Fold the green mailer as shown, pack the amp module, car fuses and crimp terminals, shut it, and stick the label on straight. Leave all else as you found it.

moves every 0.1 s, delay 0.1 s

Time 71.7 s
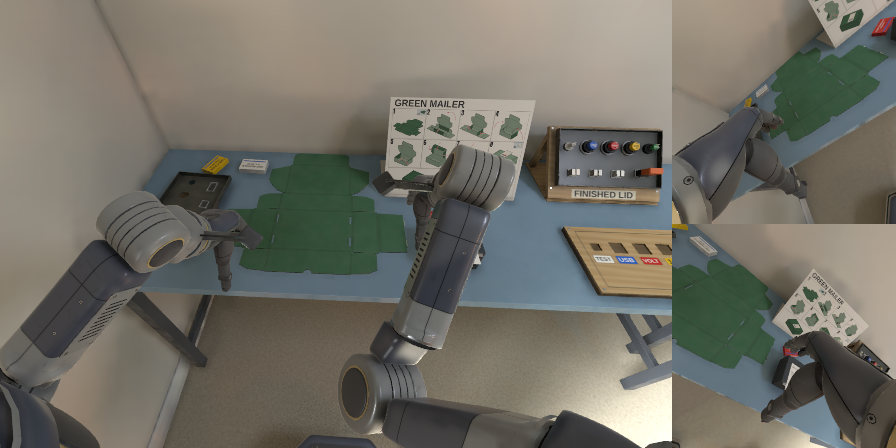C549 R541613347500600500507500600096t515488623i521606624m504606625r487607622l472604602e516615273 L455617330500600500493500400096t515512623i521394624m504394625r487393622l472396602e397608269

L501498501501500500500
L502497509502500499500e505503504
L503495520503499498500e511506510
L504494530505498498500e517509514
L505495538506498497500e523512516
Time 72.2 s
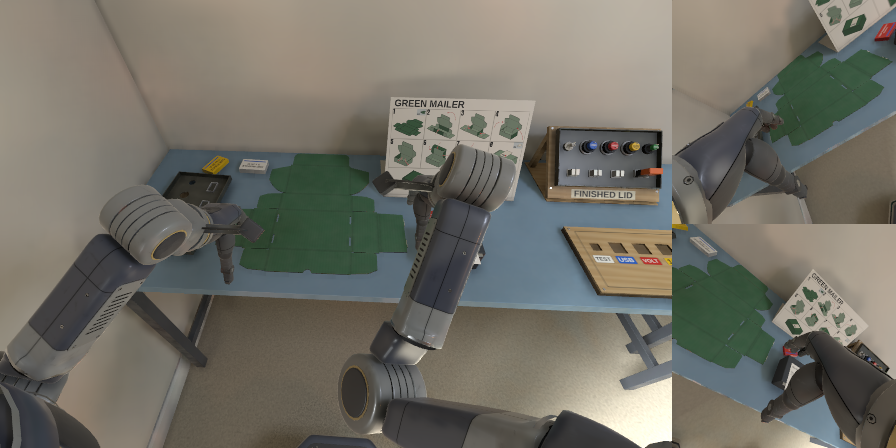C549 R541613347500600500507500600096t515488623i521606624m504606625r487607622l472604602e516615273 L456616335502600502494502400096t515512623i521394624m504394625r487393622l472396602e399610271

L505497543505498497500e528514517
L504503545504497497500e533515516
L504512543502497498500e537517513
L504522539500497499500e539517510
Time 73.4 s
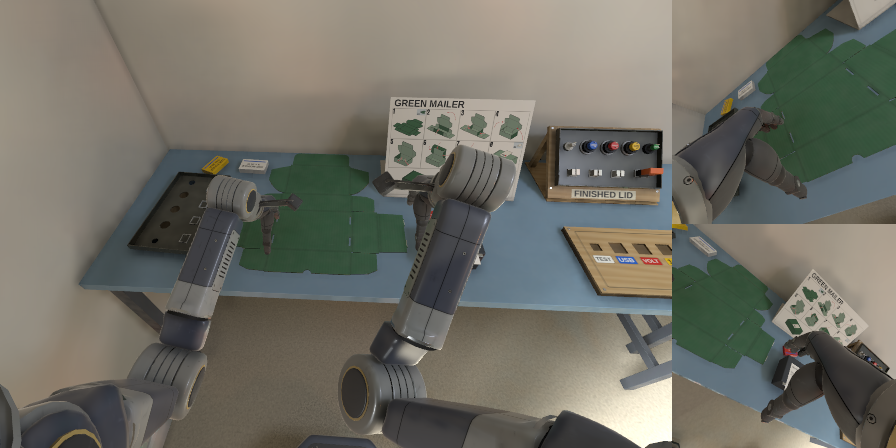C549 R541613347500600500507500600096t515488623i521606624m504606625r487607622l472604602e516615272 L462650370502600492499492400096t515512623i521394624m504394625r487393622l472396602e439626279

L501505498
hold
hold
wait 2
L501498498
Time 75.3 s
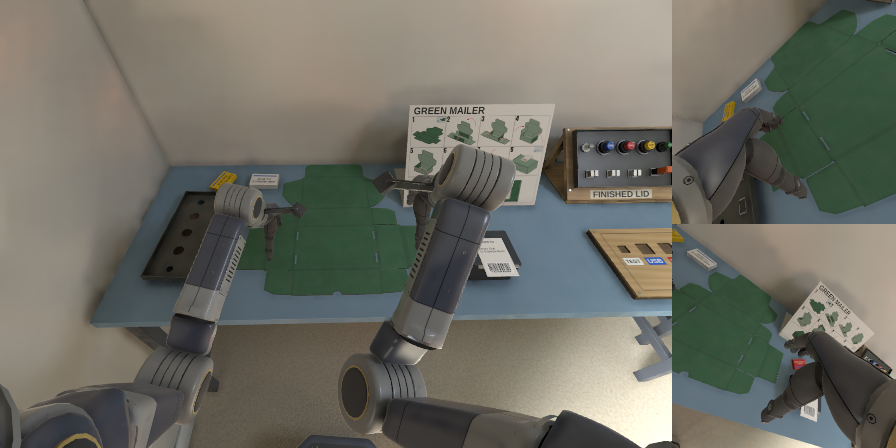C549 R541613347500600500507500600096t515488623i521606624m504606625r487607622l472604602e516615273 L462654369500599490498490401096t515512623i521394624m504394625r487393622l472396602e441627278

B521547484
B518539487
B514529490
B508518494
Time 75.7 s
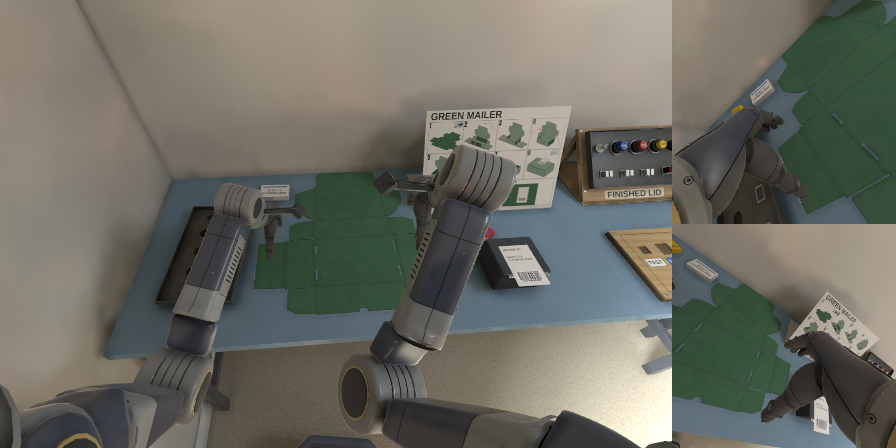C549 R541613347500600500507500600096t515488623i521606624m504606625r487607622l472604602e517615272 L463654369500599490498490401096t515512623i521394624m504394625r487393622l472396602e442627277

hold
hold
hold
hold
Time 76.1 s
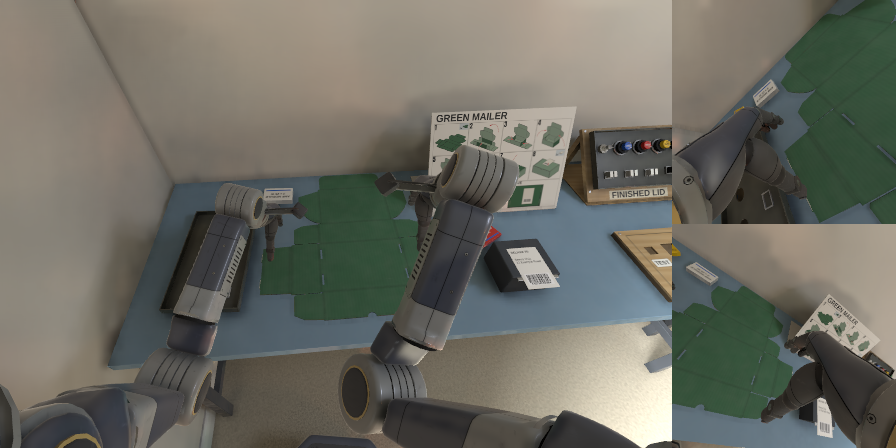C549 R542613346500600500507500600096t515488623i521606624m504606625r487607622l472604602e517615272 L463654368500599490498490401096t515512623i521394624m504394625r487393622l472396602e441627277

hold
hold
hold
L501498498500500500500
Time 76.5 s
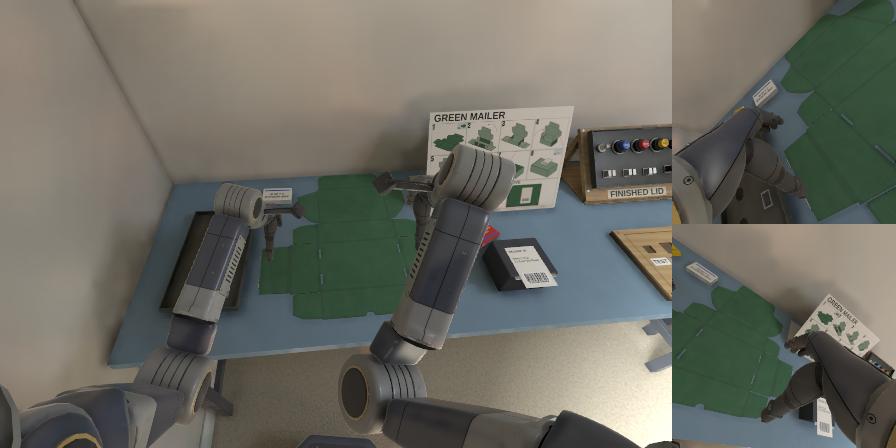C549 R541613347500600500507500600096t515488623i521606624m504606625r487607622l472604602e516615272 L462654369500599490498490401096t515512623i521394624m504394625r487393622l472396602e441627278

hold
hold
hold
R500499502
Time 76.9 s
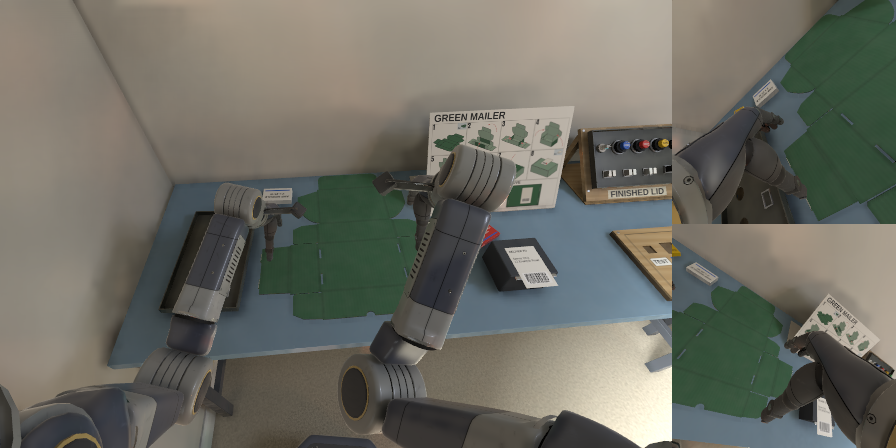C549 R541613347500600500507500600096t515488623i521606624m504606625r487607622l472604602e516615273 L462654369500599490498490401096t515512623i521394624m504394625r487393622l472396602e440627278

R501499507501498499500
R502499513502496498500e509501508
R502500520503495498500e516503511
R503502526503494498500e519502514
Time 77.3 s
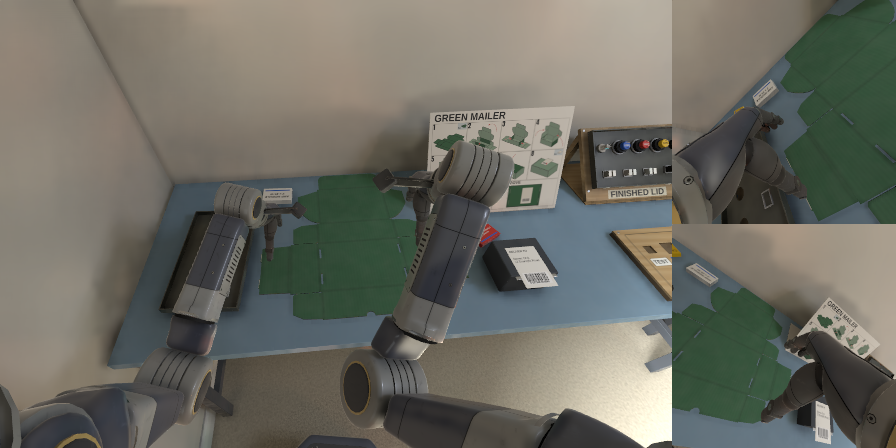C549 R541613350502600501504499600096t515488623i521606624m504606625r487607622l472604602e518615275 L462654369500599490498490401096t515512623i521394624m504394625r487393622l472396602e441627278

R505504530503492497500e523502516
R508508532502491497500e527502517
R511513533502491497500e531502516
R515518532501492498500e535502514
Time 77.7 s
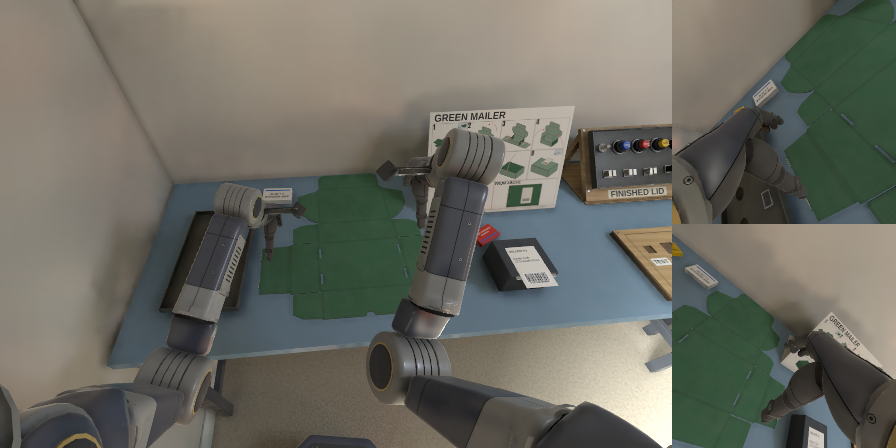C549 R543615364506600504492496600096t515488623i521606624m504606625r487607622l472604602e528615281 L462654369500599490498490401096t515512623i521394624m504394625r487393622l472396602e440627278

R519525528499493499500e538502511
R524531523498494499500e539502509
R528535518497496500500e538503506
R531538512496497501500e537502503
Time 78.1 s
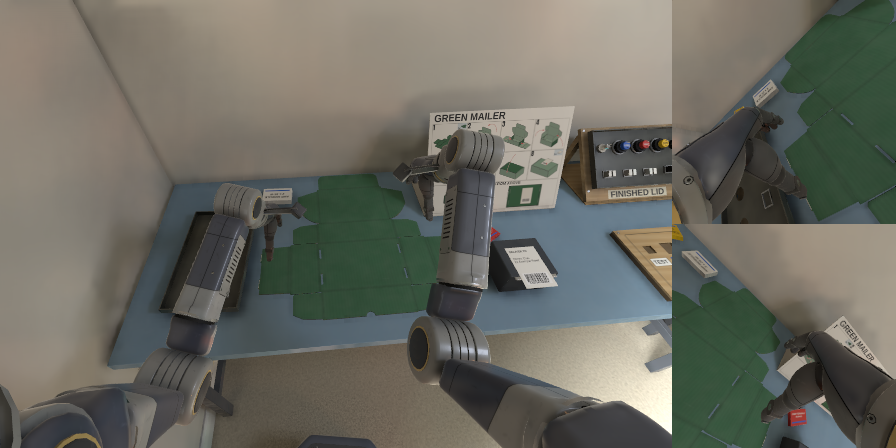C549 R551626377508600503481498598096t515488623i521606624m504606625r487607622l472604602e544616286 L462654369500599490498490401096t515512623i521394624m504394625r487393622l472396602e440627278

R532539507495499502500e535501500
R532538501495501503500e532501498
R530535497495501503500e527501497
R526529495496502503500e522500496
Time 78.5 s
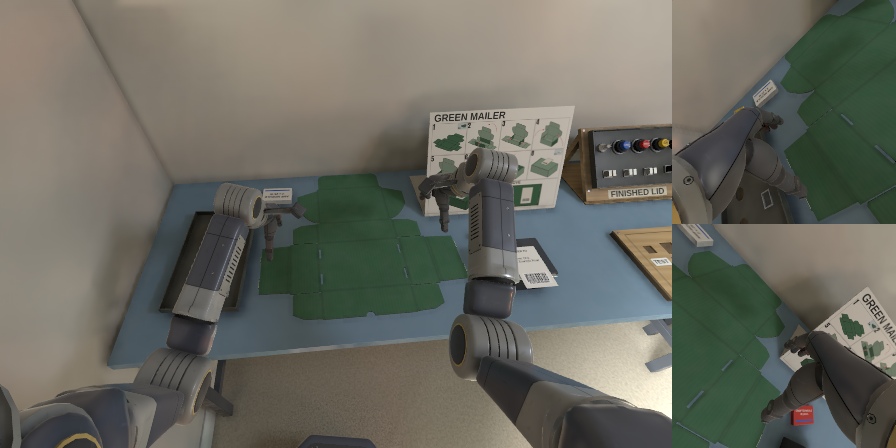C549 R565643380506600495479506598096t515488623i521606624m504606625r487607622l472604602e559617286 L462654369500599490498490401096t515512623i521394624m504394625r487393622l472396602e440627278

R520522495497502502500e516500497
R514515495498501501500e510500498
R507507497e505499499
hold
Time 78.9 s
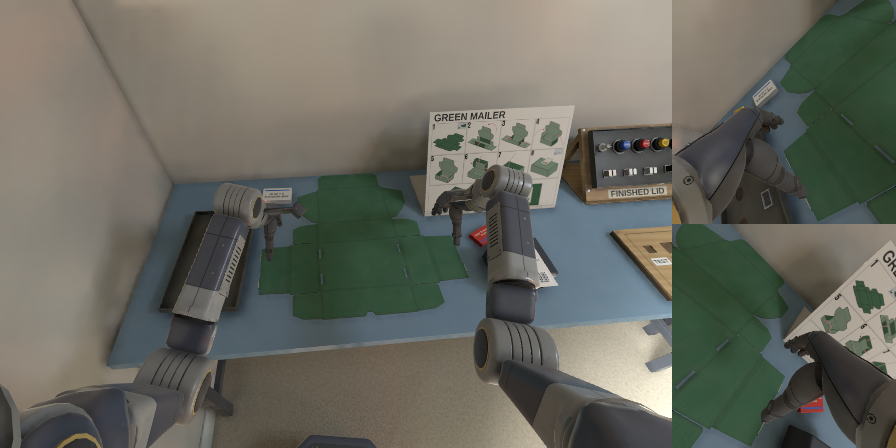C549 R574653378502599489481511598096t515488623i521606624m504606625r487607622l472604602e566617285 L462653369500599490498490401096t515512623i521394624m504394625r487393622l472396602e440627278

hold
hold
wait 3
R499498498
hold
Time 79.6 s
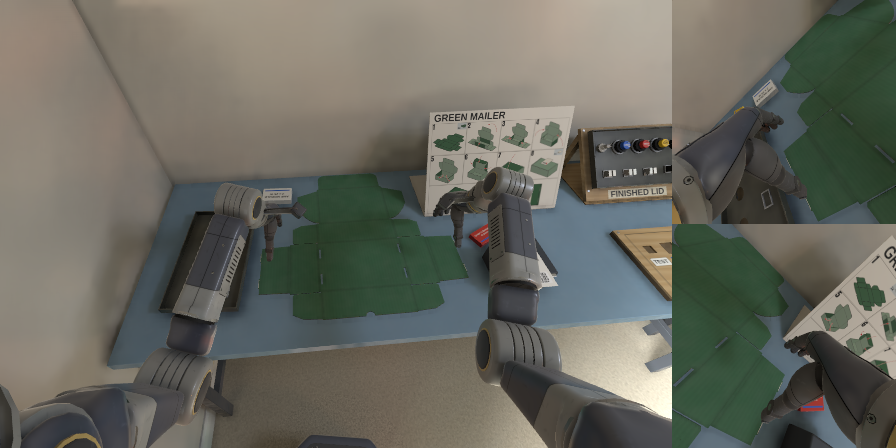C549 R575654378502599490481511598096t515488623i521606624m504606625r487607622l472604602e567617285 L462654369500599490498490401096t515512623i521394624m504394625r487393622l472396602e440627278

hold
hold
R500516498500503500500 L501517498500498500500
R500533498500504500500 L501534497500496500500
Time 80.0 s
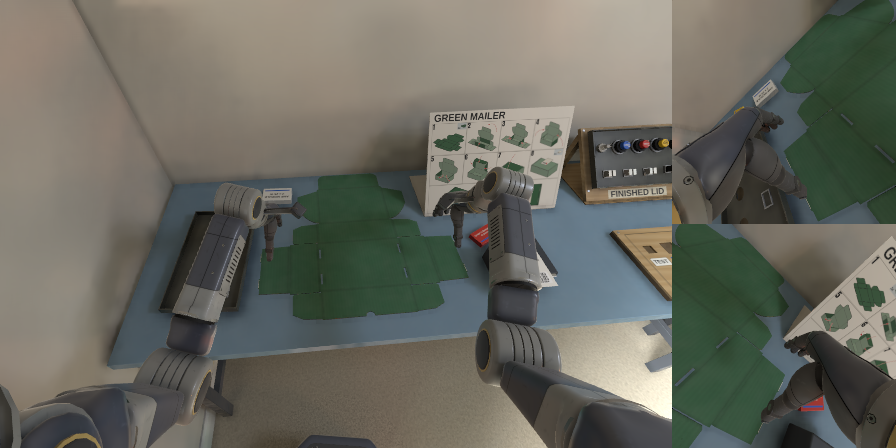C549 R575654378502599490482510598096t515488623i521606624m504606625r487607622l472604602e566618285 L462654369500599490498490401096t515512623i521394624m504394625r487393622l472396602e440627278

R499535497501504500500 L502535497500497500500
R500526497501503500500 L501527498501498500500
R500519497 L501520497
R500514497 L500515497500499500500
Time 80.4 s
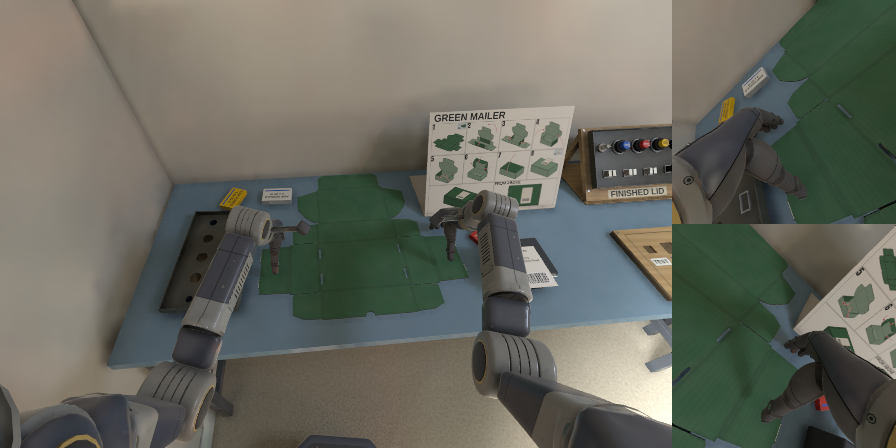C549 R574669377501599490487510599096t515488623i521606624m504606625r487607622l472604602e565620281 L463669368500599490503490401096t515512623i521394624m504394625r487393622l472396602e442629273

R499508498 L500507498
hold
R500500499 L500500499
hold
hold
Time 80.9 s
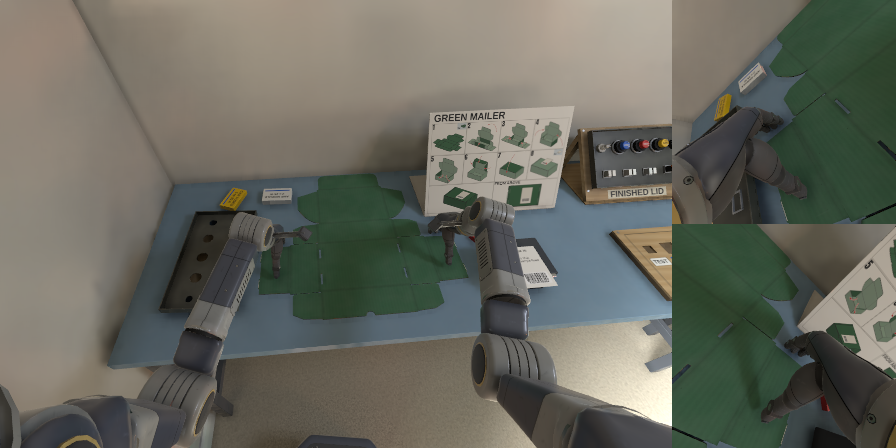C549 R574672377501600490487510599096t515488623i521606624m504606625r487607622l472604602e565621281 L463672368500599490503490401096t515512623i521394624m504394625r487393622l472396602e442630272

hold
R501501491 L501502492
R502503482 L502503484
R503503473499501500500 L503503476
R504502466 L504502470499501500500
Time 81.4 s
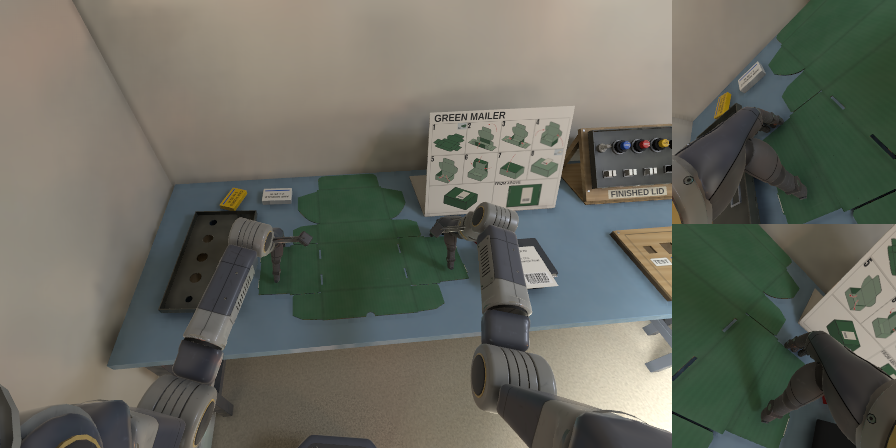C549 R575672373502600491487509599096t515488623i521606624m504609625r487607622l472604602e565623277 L463672364500600491503491400096t515512623i521394624m504391624r487393622l472396602e442631269

R505502461499501501500m500497501 L505502465499502500500m500504501
R506502457499502501500m500496501 L505502462m500505501
R506502453 L505502458498501500500
R506502451498501500500m500496501 L506502456498502500500m500505501
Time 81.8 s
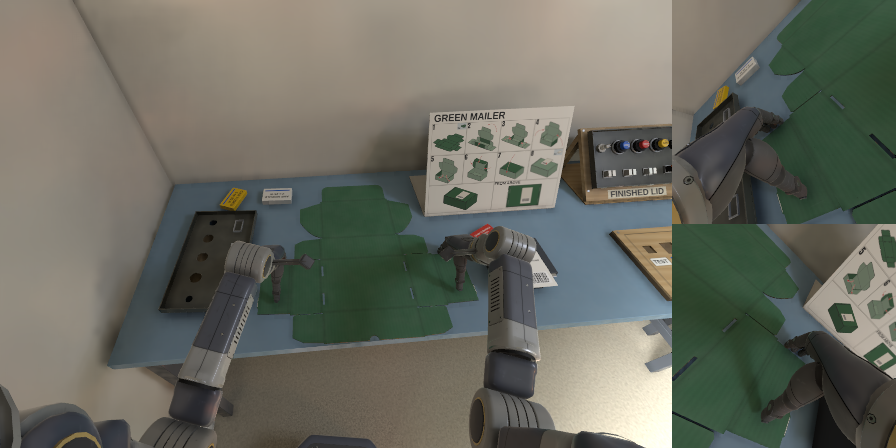C549 R577672356501600492489508599096t515488623i521606624m504608625r487607622l472604602e562631264 L465672349500600491502491400096t515512623i521394624m504392625r487393622l472396602e445635256

R506502453498501500500m500496501 L506502458
R505502457498501500500i500499500 L505502461498501500500m501504502
R504502464498501500500m500496501 L504502467498501500500
R504502470498501500500m500495501 L504502473498501500500m501504501
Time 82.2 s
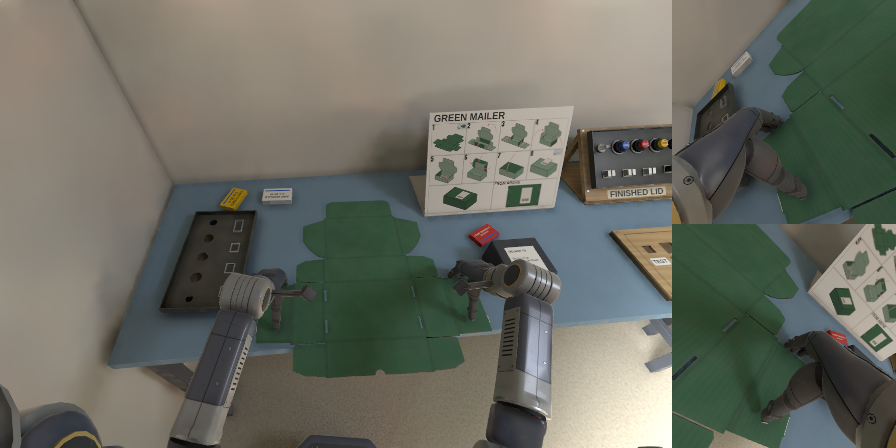C549 R579672338501600492491508599096t515488623i521606624m504607625r487607622l472604602e558635248 L468672333500600491500491400096t515512623i521394624m504392625r487393622l472396602e449636239

R503502476 L503503478498501500500
R502500481i500499501 L502501483m500505501
R501490494 L501491494m500505501
R500480506499499500500i500500501 L500481506499502500500m500505501
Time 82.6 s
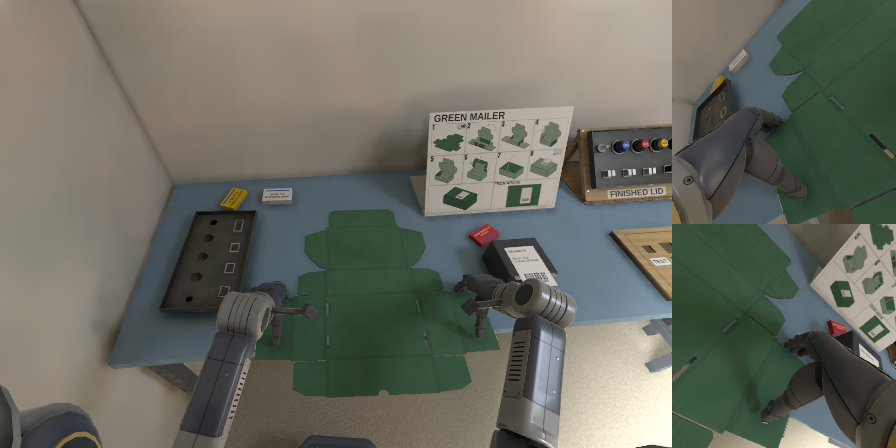C549 R581671329501600491491509599096t515488623i521606624m504605626r487607622l472604602e555636240 L469671325500600490499490400096t515512623i521394624m504395626r487393622l472396602e451634230

R497480507500493500500m500501500 L498478514502507499500m500499500
R493487499502487501500m500503500 L497481515504512499500m500497499
R488491492503484502500m500503499 L495482515505515499500
R483494487503482501500 L493484515505517498500m500498499
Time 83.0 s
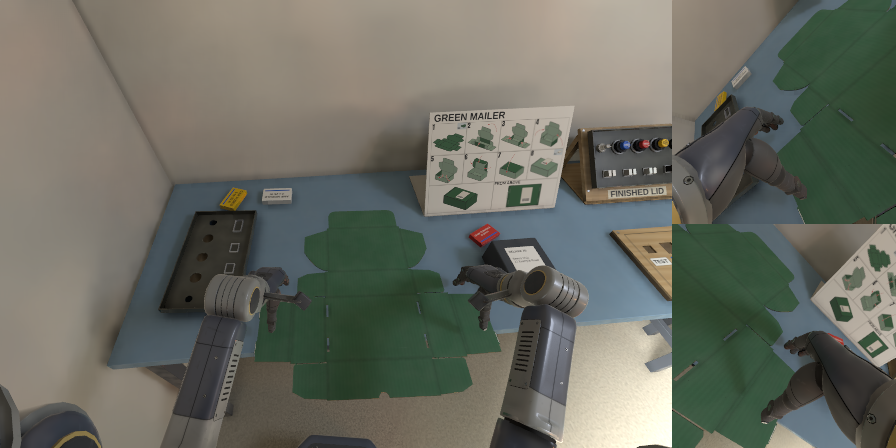C549 R579664330501600493478507597096t515488623i521604625m504605626r487607622l472604602e556635243 L468663331500600494486494401096t515512623i521394624m504395626r487393622l472396602e449635235

R479495485503481501500 L491486516505517498500
R477496484503482502500 L491488517506517498500
R478497483503482502500 L490491518506517498500
R480498482503482501500 L489493518506517498500
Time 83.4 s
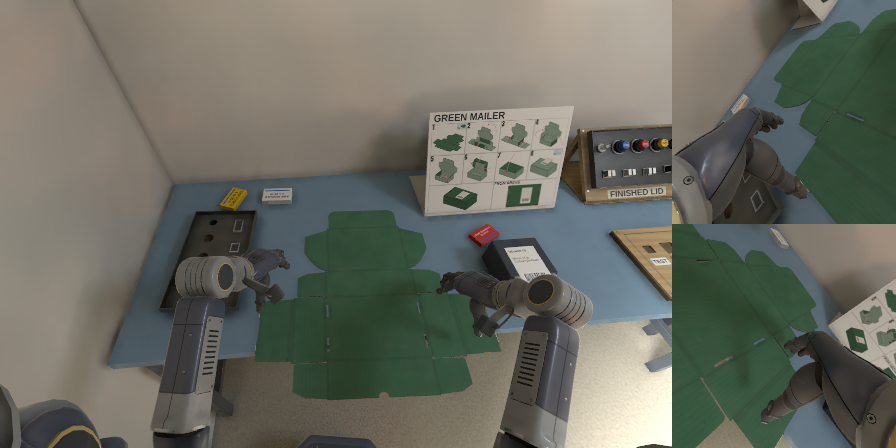C549 R569662324500600498452502588096t515488623i521604625m504606625r487607622l472604602e555636240 L465657339502600502460503408096t515512623i521394624m504394625r487393622l472396602e448636243

R482499482504482502500 L489496517505517498500
R484501482506483503500 L488499517504517497500
R486502481506483503500 L486500517504517497500
R486503480506483503500 L485500517504517497500
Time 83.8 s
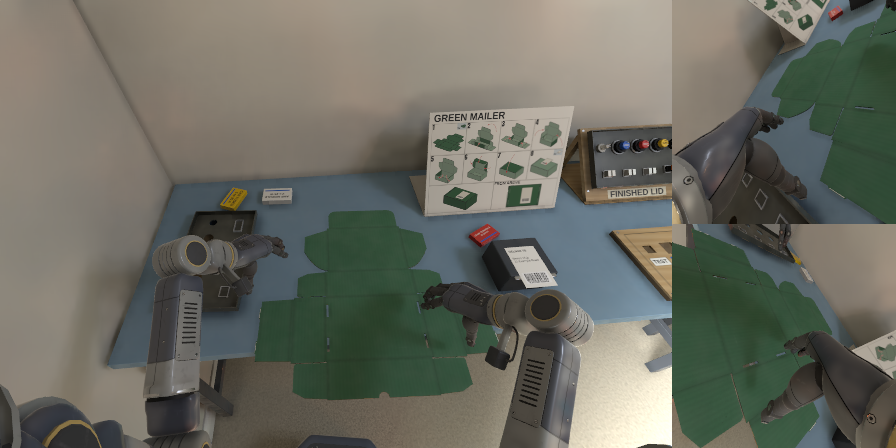C549 R561662317497600505430494571096t515488623i521604625m504606625r487607622l472604602e552636234 L460656348508599508438511422096t515512623i521394624m504394625r487393622l472396602e445635253

R486504479506483503500 L484500518503517496500
R487506477506483503500 L483500518503518496500e478490530
R488507476506483503500 L481501517503518497500
R488507475506483503500 L480502517503517497500
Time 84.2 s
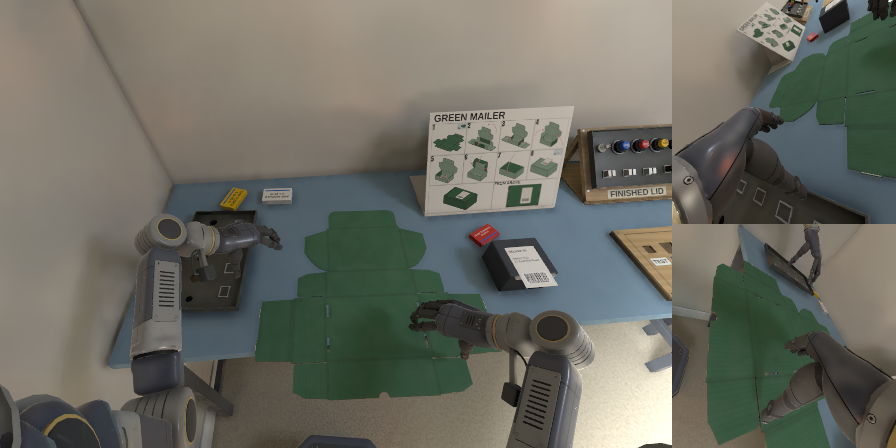C549 R555665308491599513414485549096t515488623i521604625m504606625r487607622l472604602e549635228 L453656356515598509420518443096t515512623i521394624m504394625r487393622l472396602e437632265

R488509475506483503500 L480502518503517496500
R490509476505484503500 L481503517503516497500
R494506485503490502500 L488502510502510498500
R498502494
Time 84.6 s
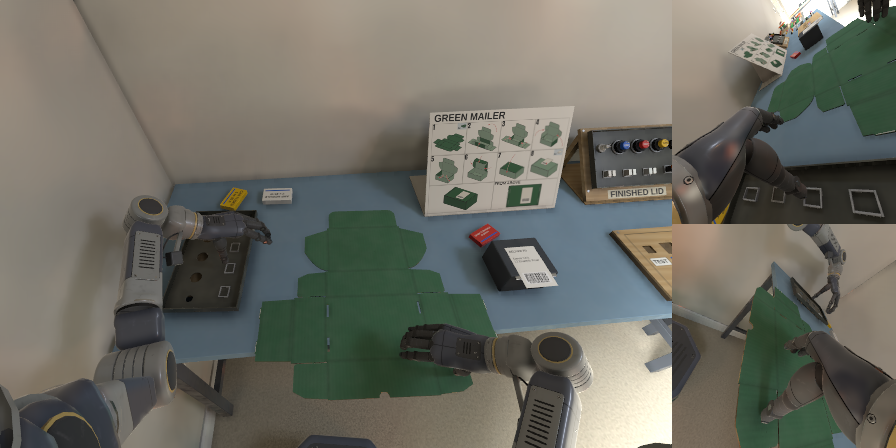C549 R550668298483597518406478526096t515488623i521604625m504606625r487607622l472604602e546634222 L445657364523597509410524464096t515512623i521394624m504394625r487393622l472396602e429624279

hold
hold
hold
hold
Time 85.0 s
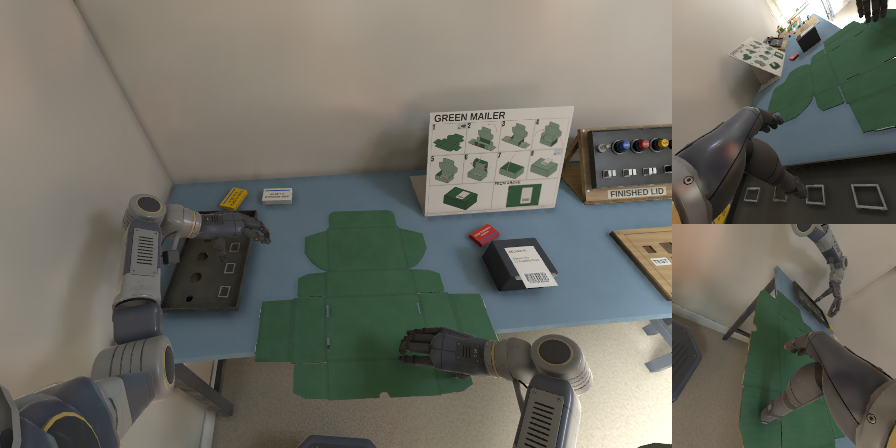C549 R550668297482597518406478525096t515488623i521604625m504606625r487607622l472604602e546634222 L444657364523597509410525465096t515512623i521394624m504394625r487393622l472396602e427623281

R501500500 L500500499
R501501500 L500500499
L500500499
hold
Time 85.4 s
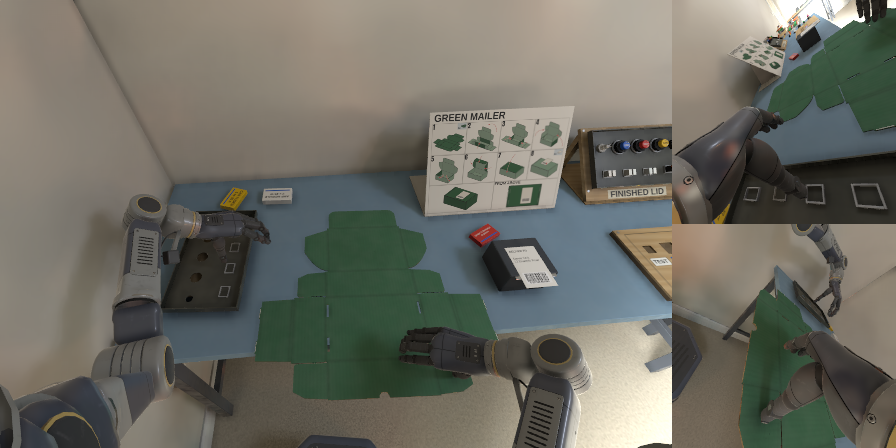C549 R550669297482597518406478525096t515488623i521604625m504606625r487607622l472604602e546634222 L444658364523597509410525465096t515512623i521394624m504394625r487393622l472396602e428623281

hold
Rt505503501i500504499m500501500
Rt534524502i502514494m500508499r500503499
Rt557554489i503524487m500525494r499512496l498504497
Rt552580469i504529480m500538484r497525488l494507495
Rt515588454i504524480m500535480r496527484l491513489
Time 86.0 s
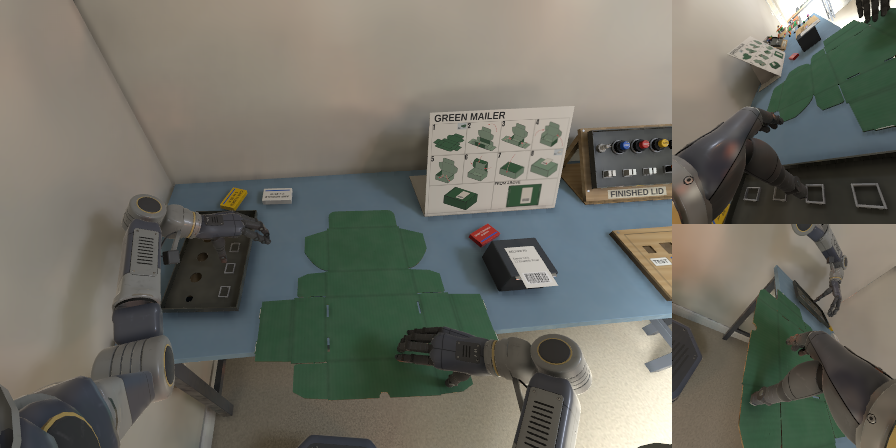C549 R550669297482597518406478525092t550510624i523618619m504617624r487611620l472605602e546634222 L444658364523597509410525465096t515512623i521394624m504394625r487393622l472396602e428623281

Rt486565462m501517488r497519486l491516486
Rm501509492r498510492l494511489
Ri501506493m500504495r499509491
Rt492505498i500504496l498503496
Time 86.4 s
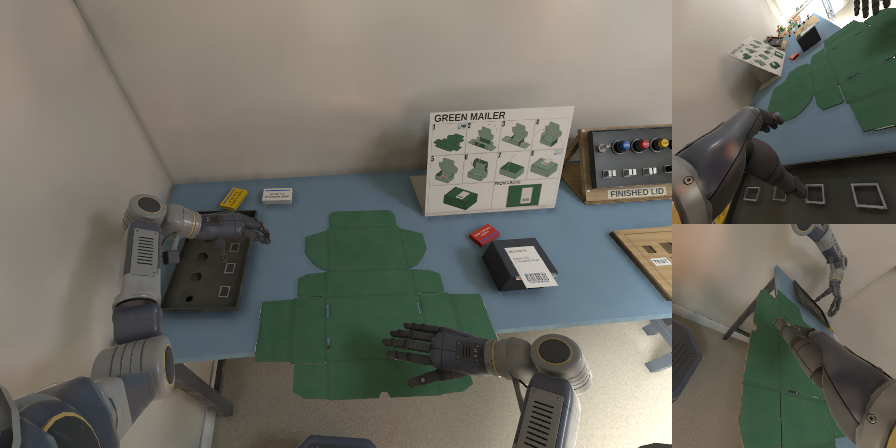C549 R550669297482597518406478525031t564599577i526639602m505650606r483639604l462619591e546634222 L444658364523597509410525465096t515512623i521394624m504394625r487393622l472396602e428623281

Ri500503496l498505494 Lt505497501i500498499m500499500
Ri500503496l499504494 Lt533476502i501491496m500492499r500497499
Rt501500500 Lt557446489i503475486m500475494r499488496l498496497
Rt501500500i500501499 Lt553420469i505465476m500465486r497476488l494493495
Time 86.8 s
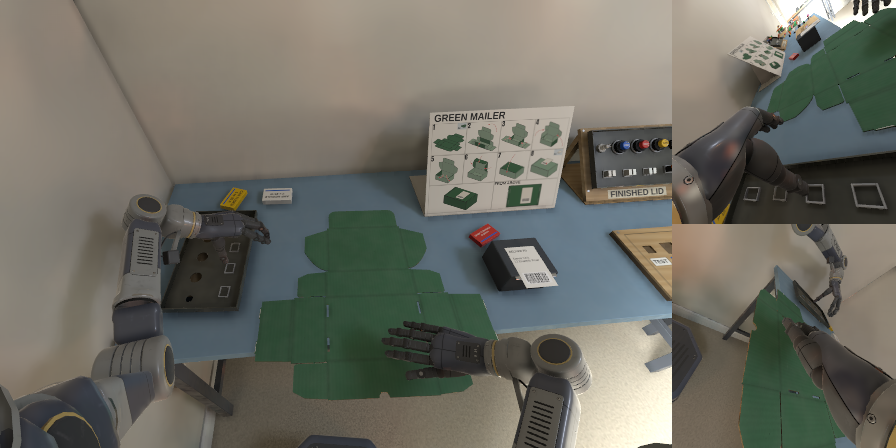C549 R550669297482597518406478525029t556604575i526643598m504653602r483645597l461621588e546634222 L444658364523597509410525465096t525507625i521393624m504391625r487393621l472396602e428623281

Rt501500500 Lt515412454i505472477m500466481r496473484l491487489
Lt486435462m500482488r497481487l491485486
Lm500490491r498490492l494489489
Lt488489494m500495495r499491491
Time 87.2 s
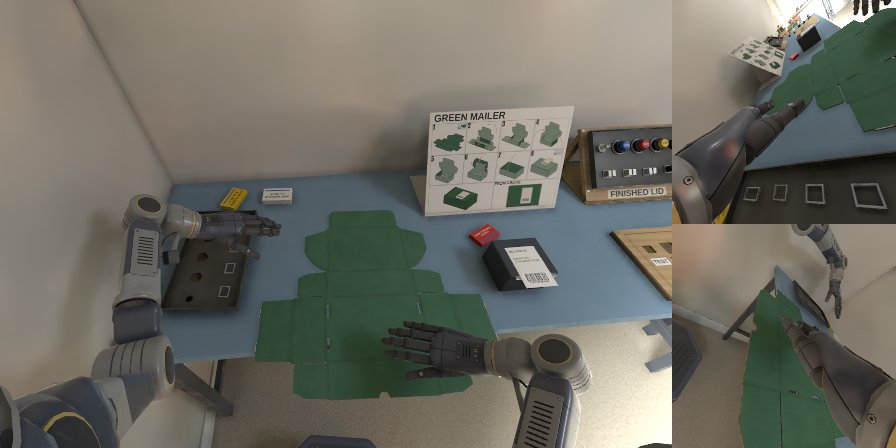C549 R550669297482597518406478525030t558603574i526644597m504653602r483645597l461621588e546634222 L444658364523597509410525465039t572410581i526360602m504352607r484364606l464386595e428623281

Rt498501500 Lt492495499l498496495
R499511498503500500500 L502506500l498495494
R497532496508500500500 L504518501
R496541496510500500500t501500500 L506525502501501499500
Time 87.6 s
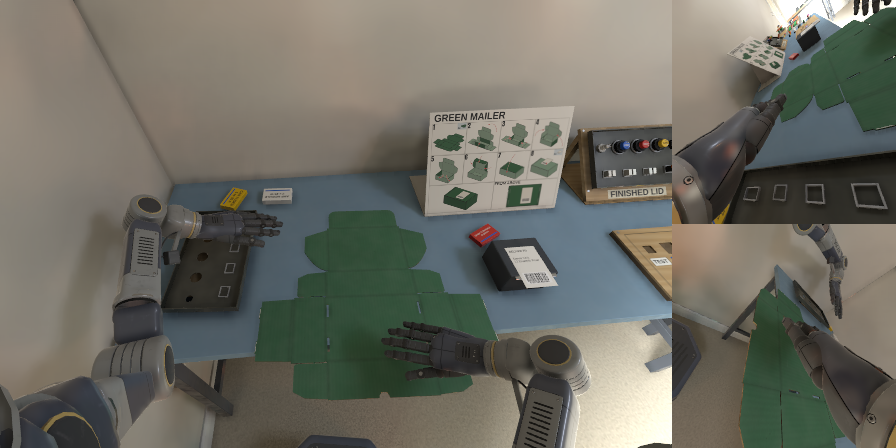C549 R550670297482596520406478524030t556604574i526644597m504653602r483645597l461621588e545633221 L444659364523597509410525465029t557397575i527360601m504347602r483355597l461381590e428623281

R498534497508500500500 L507527503t500499499
R499524499505500500500 L507527503
R500517499t499500500 L507528503501500499500
R500512499501500500500t498501500 L507527503t501500500
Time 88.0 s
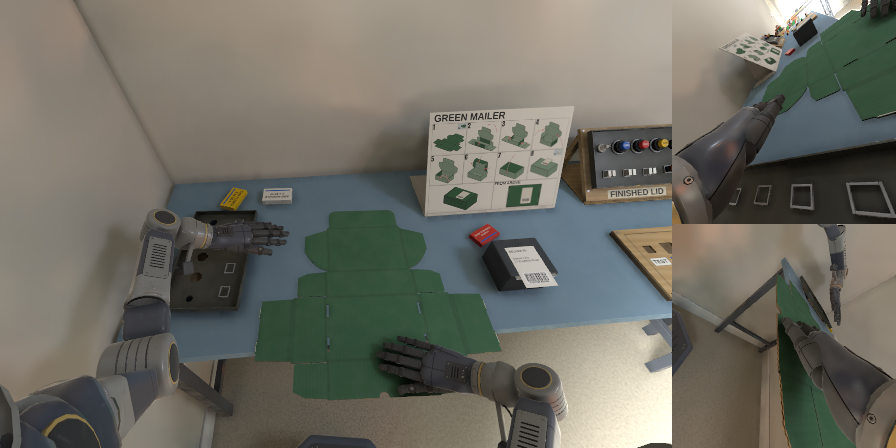C549 R549685297482593531406475522030t558603574i526644596m504653602r483645597l461621588e543632217 L447671365524597509409526466028t556396575i527360601m504347602r483355597l460379588e429622282

R500508499m501501500 L506527503501501499500
R500504499t499500500i501499501 L511522502i500497496
Rm501499502 L520511502t497499500
Rt499500500m501497503 L527503501
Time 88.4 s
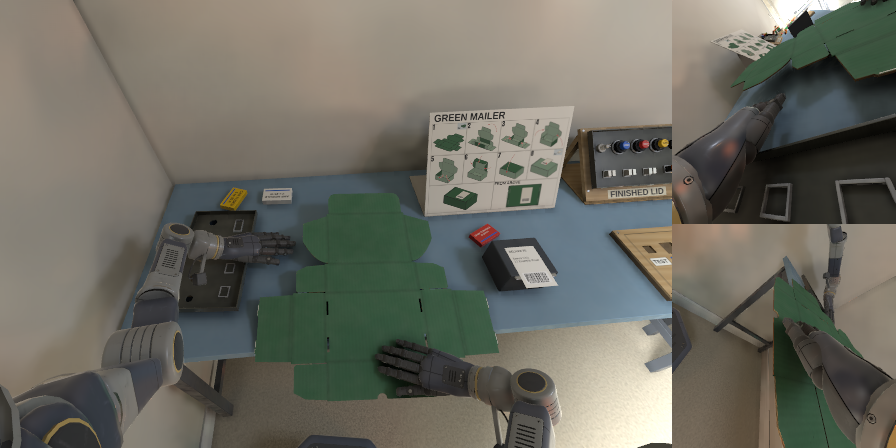C549 R549689297481593532406474521031t556604574i526644596m504656599r483645597l461621588e543632218 L451683367526596509410528467029t557397575i527360601m504347602r483355597l460379588e431620286

Ri501499500m501496504 L528500500t499500500
L528500499
Ri501499501m501497504 L528500499
Rt501500500 L528499499t501500500
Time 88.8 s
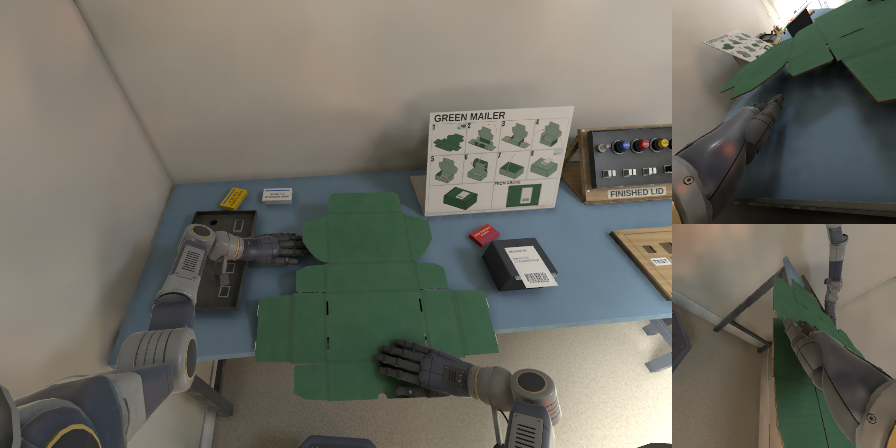C549 R548689297481593532406474521030t555604574i527644596m504655599r483645597l461621588e543632218 L463684367526596509410527467028t555396575i526360601m504347602r483355597l460379588e436623285

Ri500500501m502496505 L528499499
R501498500m502495506 L522499499
R500494500 L510499499
R500487500m501495506 Lt501500500
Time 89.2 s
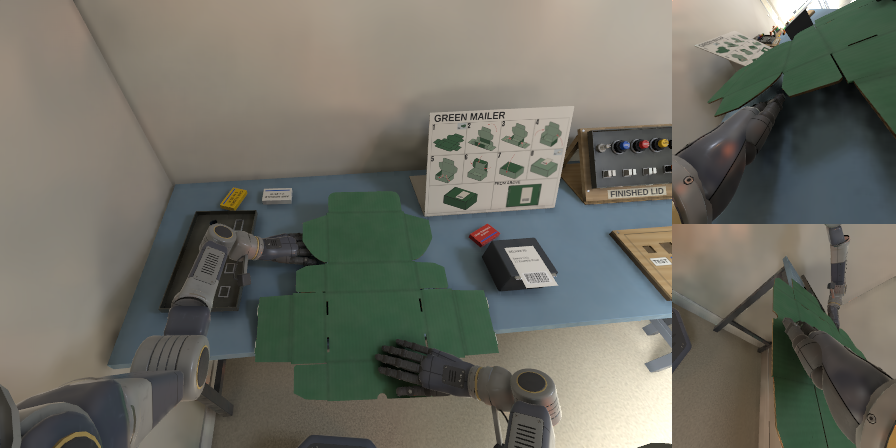C549 R548689297481593532406474521030t556604574i527644597m504655600r483645597l461621588e543632218 L474684367526596510409527467028t556396575i526360601m504347602r483355597l460379588e440624283

R499479500498501500500
R498478502495504500500m499500499 Lt499500500m500499498
R497483504491508500500m499503497 L500499499t497499500
R495487506488511501500m499503496
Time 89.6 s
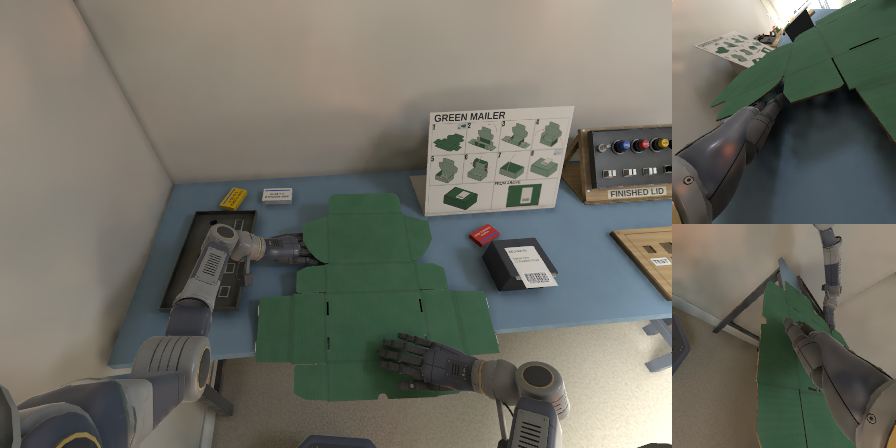C549 R548681298483594529406475525028t556604574i527644597m505650606r483645597l461621588e543632217 L475684367526596510410528467029t557397574i526360601m504347602r483355597l460379588e440624283

R494489511487512501500 Lt499499500m500501500
R493492514488513501500 Lm500501501
R492495514491514502500 Lm500501502
R490499512494515502500 Lt501500500m500501502l500500499
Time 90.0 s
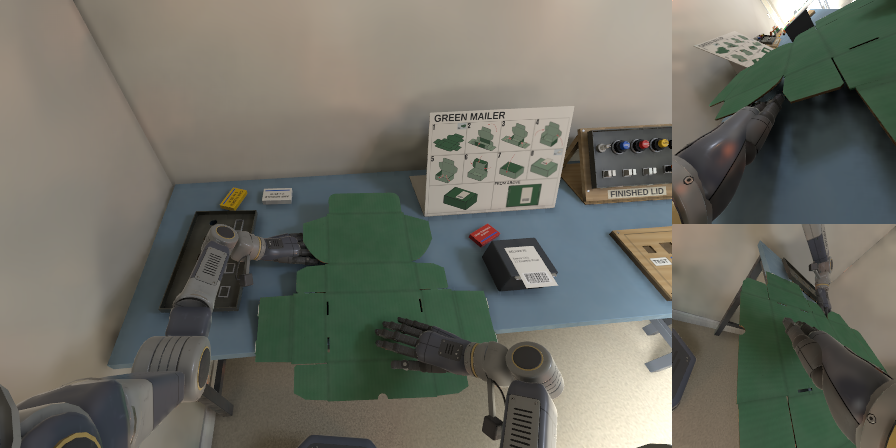C549 R546677302485598513413481546029t556604574i527644597m504653602r483645597l461621588e545633218 L475684367526596510410528467028t555396574i526360601m504347601r483355597l460379588e440624283

R488504511497517500500 Lm500500501
R490510507500515500500 Ll500501500
R495514503501508500500 Lt501500500m500499499l499497496
R499519501501503500500 Lt499500500m500499499
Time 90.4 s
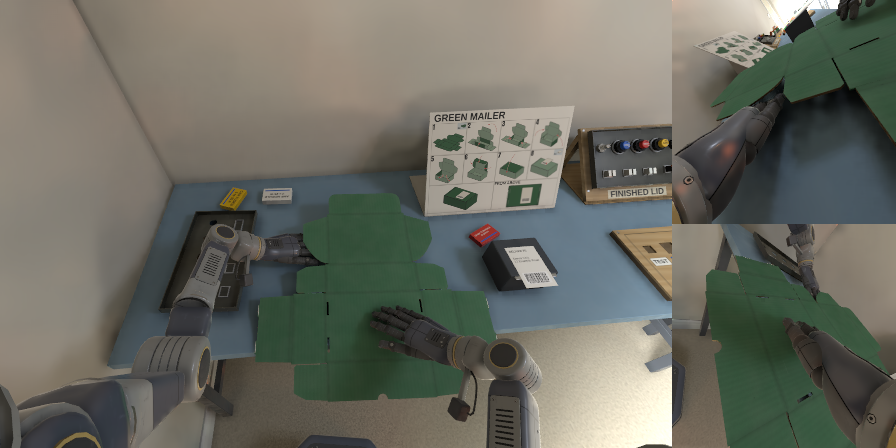C549 R541679307487598511427483566029t556604574i527644597m504653602r483645597l461621588e544632215 L475684367526596510410528467028t556396574i526360601m504347602r483355597l461381590e440624283

R500525500m500499501 Lt499500500
R500524499m499499502 L501493494t497499500m500500499l500497496
R500515498i499500500m499496505r500498503 L502482483t498499500i500496495m500498497
Ri499498502m499494508r499496505 L502476475t498499500i501496494m500499499
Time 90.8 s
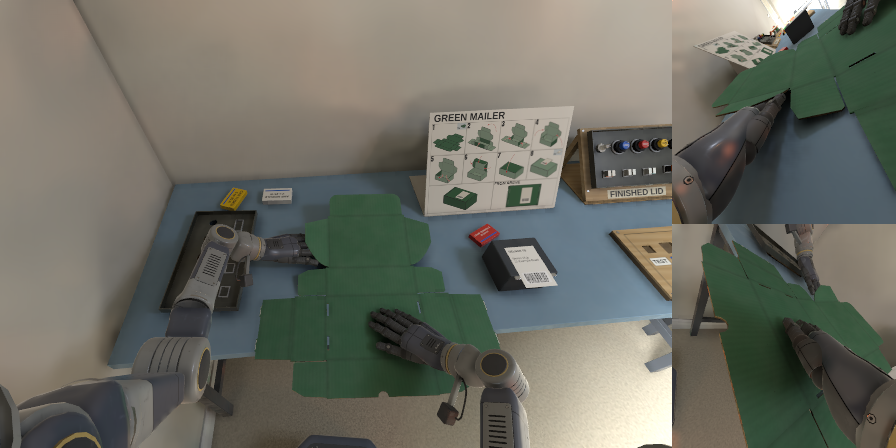C549 R541686308485598515429479567033t556604574i527647593m505658596r483648594l461621588e544631215 L475683367526596510410527467028t556396574i526360602m504346602r483355597l460380588e440625282

Ri499497503m499493509r499496505l499501498 L502474473t501500500i502496494m501500500
Ri500496505m499492510l499501497 L502477471i503495493
Ri500496505m500494508r500496505l499502497 L502482468i504495493m500501501
Ri500494507m500493509r500495506l499502496 L503489464t501500500i505495492
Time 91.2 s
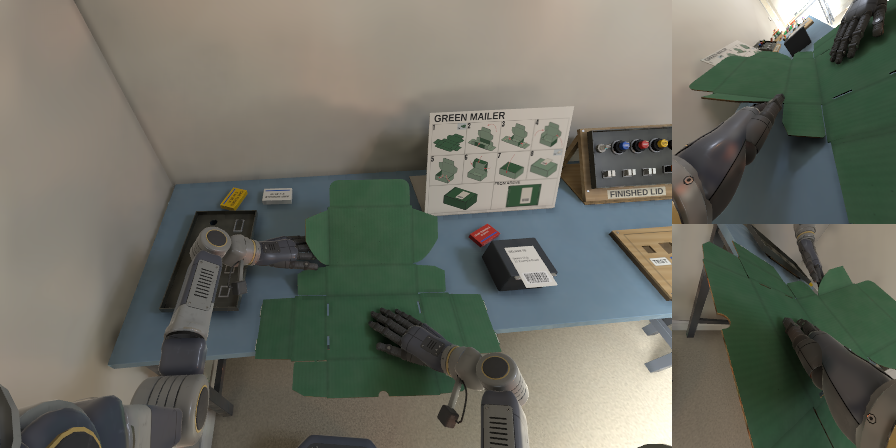C549 R541687308484597517429477567033t556604574i527647593m504658596r482648594l460621587e544631215 L475672356526596510410528467028t556396574i524360601m505347602r483355597l461380588e441631269

Rm500492510r500494506l499502496 L503496462i506496492
Rm500490512r500494507l499502496 L503504462i506496493
Rm499489512r500493508l500500499 L504510464i507498494
Ri499495506m499489512l501500500 L504515467t499500500i507497494
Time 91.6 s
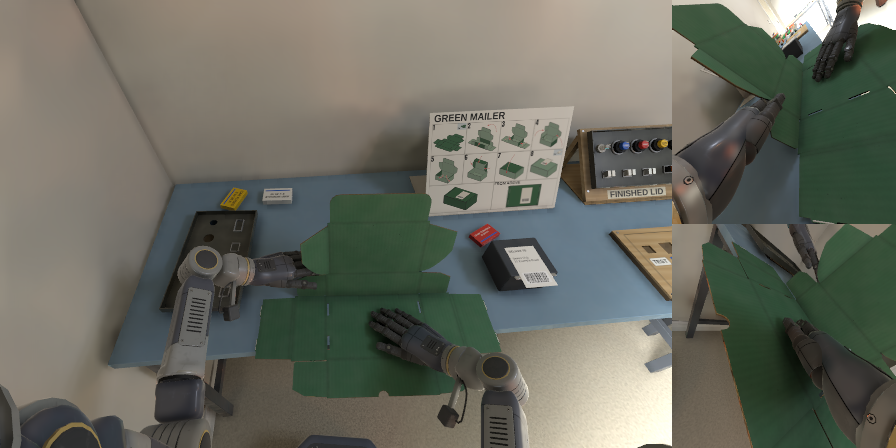C549 R541686309484597517429476567032t556604574i527645594m504657597r482647595l460622587e544631215 L476670340526596510410528466030t556396574i524356595m504346602r483355597l461379588e445635255

Ri499495506m500489512r500493508l501500500 L503521471i507500498
Ri499494507m500489512r500493508l500503497 L502522478i505502501
Ri500494507m500488512l499503496 L502518486i504503504
Ri500493507m500488513r500493507 L501512493i502504506
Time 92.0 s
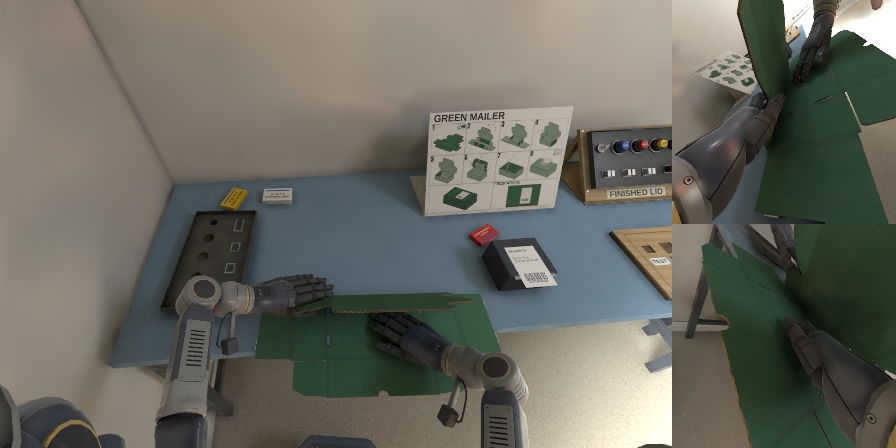C549 R541686309483597517429476567032t556604574i527645595m504656599r482646596l461620589e544631215 L476677329527596510410529467032t555396574i529351587m504346602r483355597l461379588e449636244

Ri500493507m500487513l500500499 Li501504507
Ri500494507m500487513l500499500 Li500505508
Ri500493508m500487513r500493507l500502497 Li500506509
Ri499494507m500487514 Li500506509
